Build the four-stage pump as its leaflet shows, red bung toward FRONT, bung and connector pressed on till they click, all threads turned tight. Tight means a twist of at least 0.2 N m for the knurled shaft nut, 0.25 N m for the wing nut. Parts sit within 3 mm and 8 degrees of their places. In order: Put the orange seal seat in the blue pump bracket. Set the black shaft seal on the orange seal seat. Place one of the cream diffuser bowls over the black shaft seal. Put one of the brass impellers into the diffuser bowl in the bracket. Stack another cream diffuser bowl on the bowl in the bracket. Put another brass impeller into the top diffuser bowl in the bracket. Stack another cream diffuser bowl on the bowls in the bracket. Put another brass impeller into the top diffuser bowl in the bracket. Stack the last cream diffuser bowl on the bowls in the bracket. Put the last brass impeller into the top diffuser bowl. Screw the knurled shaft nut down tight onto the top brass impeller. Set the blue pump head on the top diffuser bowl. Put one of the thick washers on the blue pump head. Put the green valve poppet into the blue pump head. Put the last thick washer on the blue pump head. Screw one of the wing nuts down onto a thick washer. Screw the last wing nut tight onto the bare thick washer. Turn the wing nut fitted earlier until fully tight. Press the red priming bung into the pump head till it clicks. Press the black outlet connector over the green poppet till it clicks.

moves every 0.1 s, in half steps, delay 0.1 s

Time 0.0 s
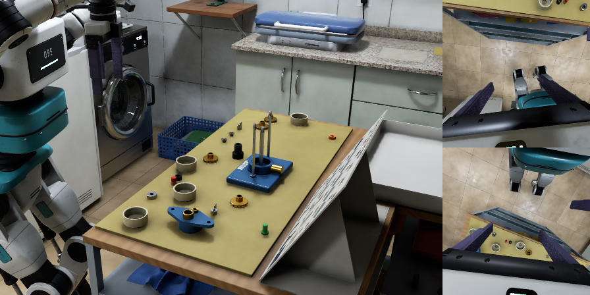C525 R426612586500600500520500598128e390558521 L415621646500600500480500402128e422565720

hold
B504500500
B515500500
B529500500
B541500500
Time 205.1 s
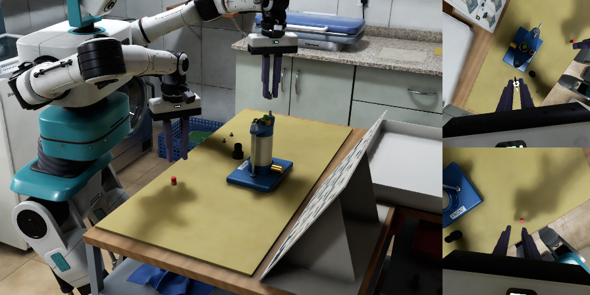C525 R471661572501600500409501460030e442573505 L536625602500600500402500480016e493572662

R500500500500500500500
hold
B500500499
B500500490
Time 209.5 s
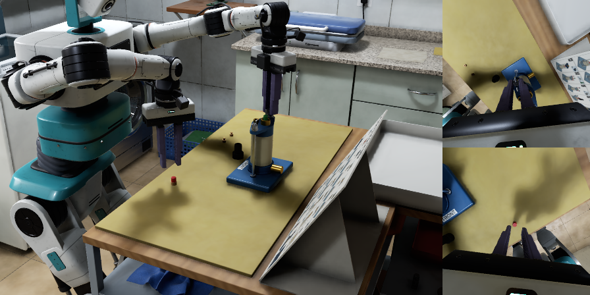C525 R467661567500600500407500463030e434573502 L536633591500600500553500415016e500583655

L500500498500608500500
L500500498500610500500
L500500498500610500500
L500500498500608500500
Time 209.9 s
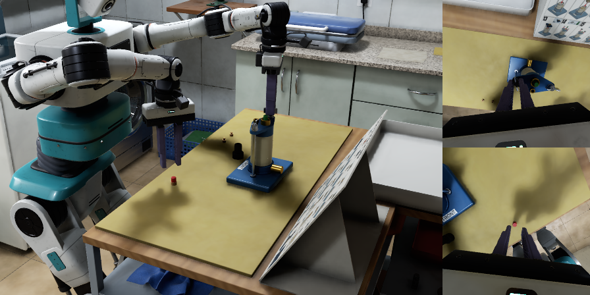C525 R467661567500600500407500463030e434573502 L536633591500600500482500402016e500584655

L500500498500600500500
L500500498500562500500
hold
hold
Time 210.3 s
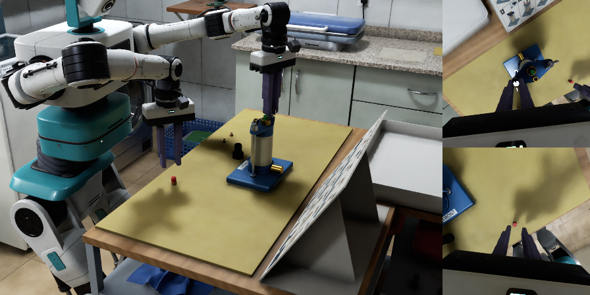C525 R467661567500600500407500463030e434573502 L536633591500600500424500435016e500585655

L500500498500500500500
hold
L500500498500500500530
hold
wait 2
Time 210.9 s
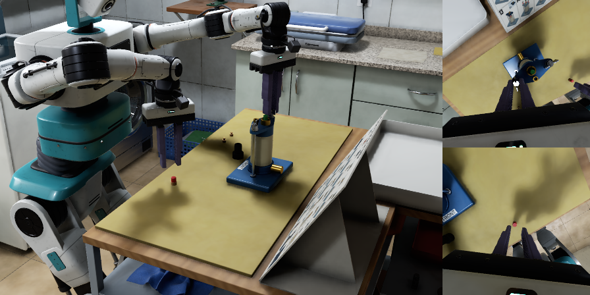C525 R467661567500600500407500463030e434573502 L536633591500600500423500436018e500585654

L500500502
hold
L500500500500492500500
L500500500500452500500
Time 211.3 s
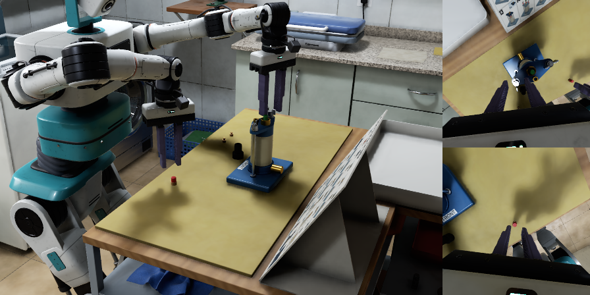C525 R467661566500600500407500463030e434573502 L536633591500600500423500436046e500585655

L500500500500412500500e498490502
L500500500500396500500
L500500500500392500500
L500500500500392500500
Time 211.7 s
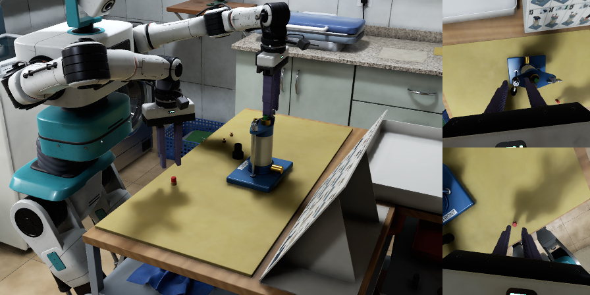C525 R467661566500600500407500463030e434573502 L535633591500600500469500405046e500583655

L500500500500392500500
L500500500500392500500
L500500500500394500500
L500500500500394500500
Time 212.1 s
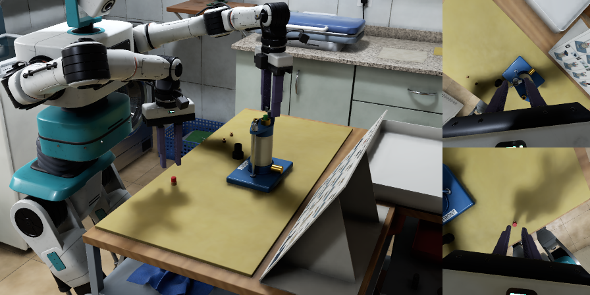C525 R467661566500600500407500463030e434573502 L535633591500600500541500409046e500583655

L500500500500392500500
L500500500500392500500
L500500500500392500500
L500500500500392500500
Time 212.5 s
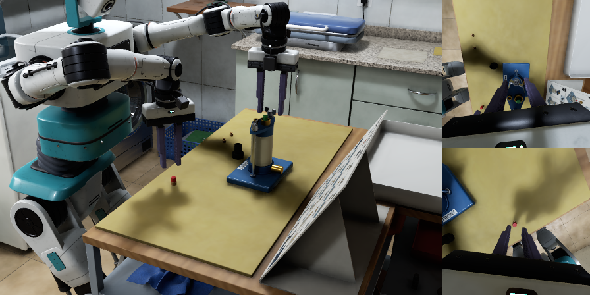C525 R467661566500600500407500463030e434573502 L536633591500600500598500479046e499582655

L500500500498392500500
L500500500498392498500
L500500500500394500500
L500500500500394500500e498490498
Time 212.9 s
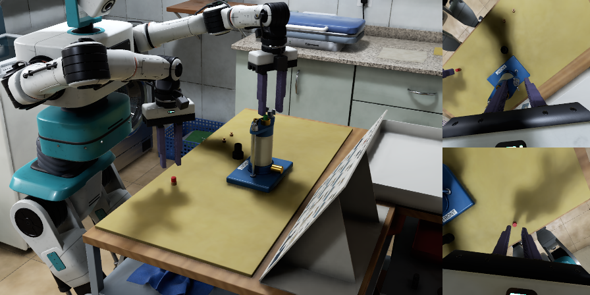C525 R467661566500600500407500463030e434573502 L536633591500600499581500558046e499581656

L500500500500392500500
L500500502500392500500
L500500500500392500500
L500500500500392500500
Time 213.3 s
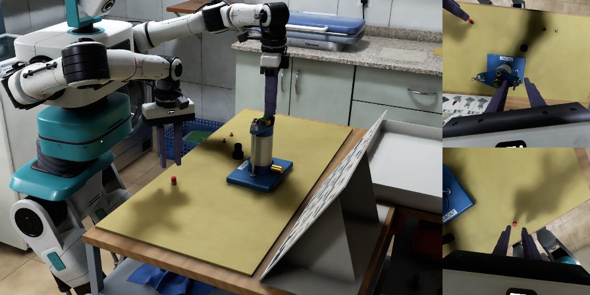C525 R467661566500600500407500463030e434573502 L535633591500600500512500599046e499580656

L500500500500392500500
L500500500500392500500
L500500500500394500500
L500500500500394500500e496486498
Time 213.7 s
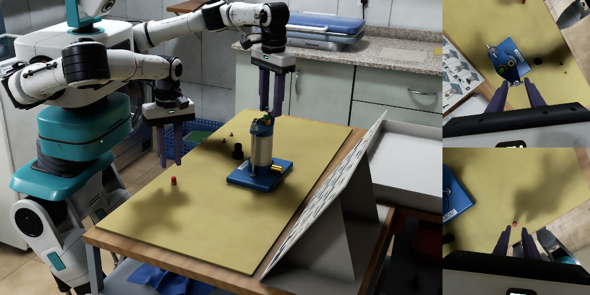C525 R467661566500600500407500463030e434573502 L536633591500600500434500575046e498578655

L500500500500392500500
L500498500500392500500
L500500500500400502500
L500500500500438500500
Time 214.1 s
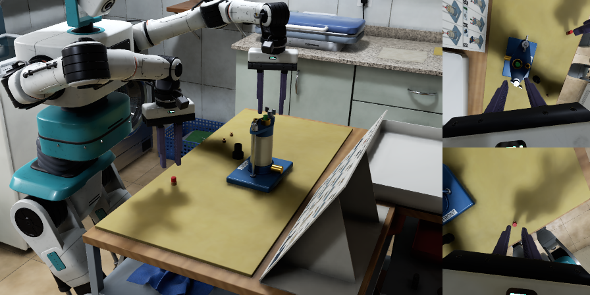C525 R467661566500600500407500463030e434573502 L536633591500600500400500502046e498576655

L500500500500480500500
hold
L500500500500502500460
L500500500500500500460
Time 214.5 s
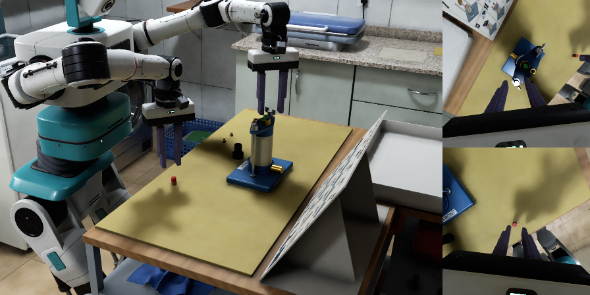C525 R467661566500600500407500463030e434573502 L536633591500600500403500475046e497575655

L500500500500500500460
hold
L500500500500500500463
hold
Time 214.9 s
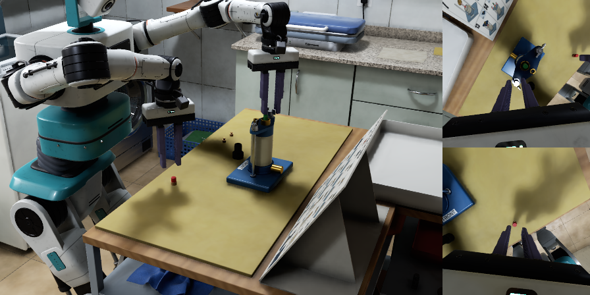C525 R467661566500600500407500463030e434573502 L536633591500600500403500475016e497575655

L500500500500508500500
L500500500500546500500
L500500500500588500500
L500500500500606500500
